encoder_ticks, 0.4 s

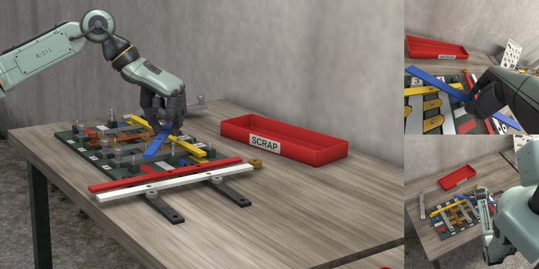R joints 24 2 114 -14 -78 26, 535 -236 83, 8 1 -100, 63 -77 5, 4, tips 19 40 148, 21 73 149, 8 54 76, -14 52 68. Torso joints 745. Base. Camera -262 -1365 501, 59 75 -30, 78 -62 1
2325,2071,3340,1891,1159,2344,4,19,40,148,21,73,149,8,54,76,-14,52,68,745,0,0,2048

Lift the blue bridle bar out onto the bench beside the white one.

2380,2105,3306,1826,1118,2473,0,22,63,140,25,51,141,8,53,77,-14,52,68,745,0,0,2048
